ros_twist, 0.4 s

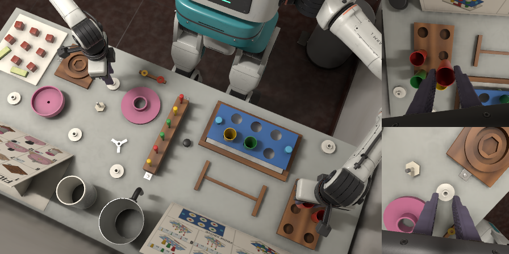R 361 -256 72, 0 0 -100, -89 -46 0, 28. L 501 433 160, 0 0 -100, 22 -98 0, 34. Base. Camera 718 199 1185, -26 -12 -96, -40 92 -1

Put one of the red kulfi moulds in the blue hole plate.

right_twist: {linear: {x: 0.000, y: 0.000, z: 0.000}, angular: {x: 0.00, y: 0.00, z: 0.00}}
right_gripper: {position: 0.028}
left_twist: {linear: {x: -0.115, y: -0.132, z: 0.070}, angular: {x: 0.00, y: 0.00, z: 0.00}}
left_gripper: {position: 0.000}
cmd_vel: {linear: {x: 0.000, y: 0.000}, angular: {z: 0.000}}
